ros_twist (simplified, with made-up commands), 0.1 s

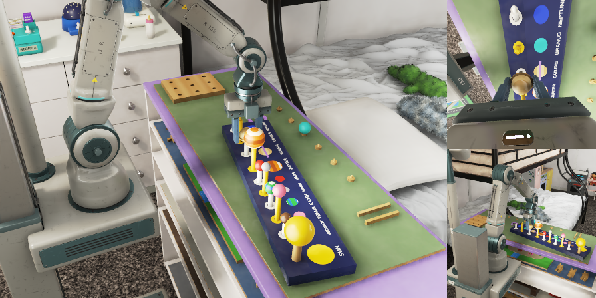R 439 -66 91, 0 0 -100, 98 -20 0, 46. Base. Camera -49 -999 754, 34 76 -56, 91 -42 -1

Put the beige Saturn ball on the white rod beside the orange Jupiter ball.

twist: {linear: {x: -0.001, y: 0.004, z: -0.035}, angular: {x: 0.00, y: 0.00, z: 0.00}}
gripper: {position: 0.036}
cmd_vel: {linear: {x: 0.000, y: 0.000}, angular: {z: 0.00}}
